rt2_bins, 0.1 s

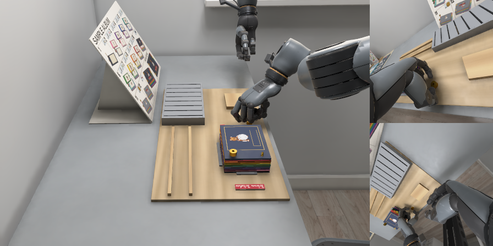R 490 -330 150, -9 96 -26, 2 -26 -97, 15, tips 17 31 124, 25 63 125, 6 62 125, -13 40 66. L 470 -109 20, 0 0 -100, -85 -53 0, 12, tips 17 -26 108, 26 -66 109, 6 -44 75, -13 -40 67. Base. Camera 551 816 582, 10 -84 -53, -99 -11 -1

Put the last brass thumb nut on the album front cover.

0 128 128 128 128 128 128 213 128 128 128 128 128 128 128 128 128 128 128 128 128 128 126 128 128 128 222 128 128 128 128 128 128 128 128 128 128 128 128 128 128 128
